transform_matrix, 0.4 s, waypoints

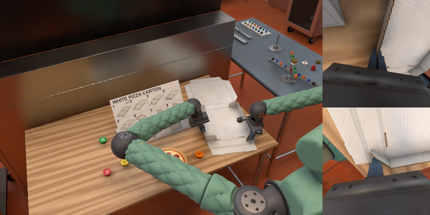R 607 -75 849, 0 0 -100, 99 -11 0, 0. L 745 166 842, -3 -31 -95, -10 -95 31, 2. Base. Camera -331 587 2023, 75 -12 -65, -22 -97 -6
right matrix: 0.113 0.994 0.005 0.607 0.994 -0.113 0.001 -0.075 0.002 0.005 -1.000 0.849; gripper: 0.000
left matrix: 0.994 -0.100 -0.031 0.745 -0.105 -0.945 -0.309 0.166 0.002 0.310 -0.951 0.842; gripper: 0.002
base: 0.000 0.000 0.000

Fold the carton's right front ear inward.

right matrix: 0.110 0.994 -0.003 0.656 0.994 -0.110 -0.001 -0.067 -0.002 -0.003 -1.000 0.841
left matrix: 0.995 -0.097 -0.032 0.744 -0.102 -0.947 -0.305 0.166 -0.001 0.307 -0.952 0.838; gripper: 0.000
